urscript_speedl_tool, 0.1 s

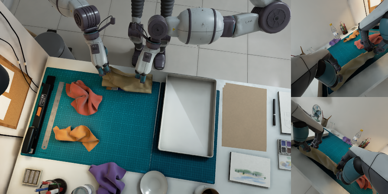R -179 955 437, 11 99 -6, 6 -7 -100, 0, tips 21 51 151, 30 69 154, 6 69 154. L -12 963 407, -8 100 -5, 25 7 97, 0, tips 22 -50 151, 29 -69 153, 6 -69 153. Base. Camera 1038, 1 96 29, 100 -1 0

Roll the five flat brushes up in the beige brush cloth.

speedl(in_tool([0.000, 0.000, 0.000, 0.00, 0.00, 0.00]), a=5) # right
rq_move(254) # right
set_thumb([0.000, 0.000, 0.000]) # right
set_index([0.000, 0.000, 0.000]) # right
set_middle([0.000, 0.000, 0.000]) # right
speedl(in_tool([0.000, 0.000, 0.000, 0.00, 0.00, 0.00]), a=5) # left
rq_move(255) # left
set_thumb([0.000, 0.000, 0.000]) # left
set_index([0.000, 0.000, 0.000]) # left
set_middle([0.000, 0.000, 0.000]) # left
set_base([0.000, 0.000, 0.00])
